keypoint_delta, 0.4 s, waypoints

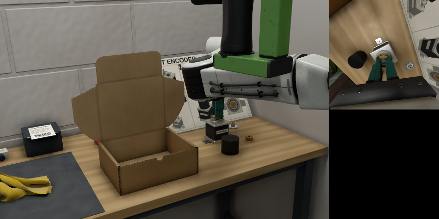R 172 386 1137, 0 100 0, -17 0 99, 16. Base. Camera 489, -1 31 95, 100 4 0

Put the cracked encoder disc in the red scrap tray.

R548358452495499506508499492
